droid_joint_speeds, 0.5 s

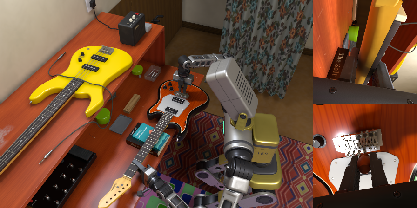R joints 33 83 -18 120 -85 104 -40, 333 -372 106, 2 5 -100, -96 27 -1, 17. L joints 17 51 -34 114 -136 6 94, 518 145 85, 78 -63 -1, -3 -5 100, 22. Torso joints 220. Base. Camera 263 916 1368, 12 -67 -73, -99 -15 -3

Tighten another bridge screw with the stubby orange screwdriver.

[-0.04, 0.00, 0.04, 0.00, 0.01, 0.00, -2.24, 0.91, 0.00, 0.00, 0.00, 0.00, 0.00, 0.00, 0.00, 1.00, 0.000, 0.000, 0.000, 0.000]
